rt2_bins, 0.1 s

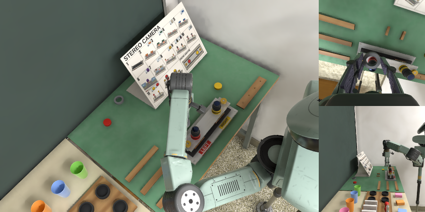R 576 -74 987, 2 0 -100, -2 -100 0, 46. Base. Camera 323 447 2007, 30 -45 -84, -91 -40 -11

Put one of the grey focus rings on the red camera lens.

0 119 128 126 128 128 128 178 128 128 128
